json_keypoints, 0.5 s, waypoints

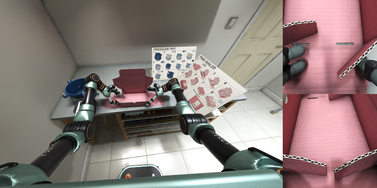R 627 -71 833, 1 84 -54, 100 0 1, 126, tips 0 -81 142, 12 77 144, -12 77 145. L 610 160 834, -3 -54 -84, -100 4 0, 68, tips 0 44 143, 12 -41 143, -12 -42 144. Base. Head -3 48. Camera 132 -4 1421, 67 -3 -75, -5 -100 0
{"right": {"points": [626.4, -171.5, 898.2, 554.1, -70.3, 832.7, 700.2, -71.0, 833.5], "thumb": [0.0, -81.3, 142.1], "index": [11.5, 76.9, 143.8], "middle": [-11.5, 76.9, 145.1]}, "left": {"points": [612.9, 224.6, 934.4, 565.8, 161.5, 833.7, 653.9, 157.7, 833.5], "thumb": [0.0, 43.8, 142.6], "index": [11.5, -41.1, 143.3], "middle": [-11.5, -41.9, 143.7]}, "base": [0.0, 0.0, 0.000], "head": [-0.051, 0.839]}

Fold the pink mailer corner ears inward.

{"right": {"points": [625.8, -171.6, 894.2, 553.5, -70.5, 828.9, 699.6, -71.3, 829.3], "thumb": [0.0, -50.2, 152.1], "index": [11.5, 62.4, 149.4], "middle": [-11.5, 56.2, 152.0]}, "left": {"points": [624.2, 155.2, 936.0, 574.2, 97.8, 833.7, 659.5, 87.3, 834.1], "thumb": [0.0, 42.0, 142.5], "index": [11.5, -40.7, 143.4], "middle": [-11.5, -40.9, 143.3]}, "base": [0.1, 0.0, 0.000]}
